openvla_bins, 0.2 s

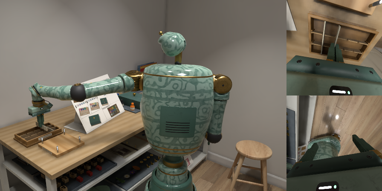R 410 340 1866, -2 95 32, 100 4 -5, 110. L -597 170 1517, -2 95 32, -62 24 -74, 2. Base. Camera 1573, 2 -95 -32

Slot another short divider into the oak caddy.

128 128 128 128 128 128 255 127 136 131 128 128 128 0 128 128 128
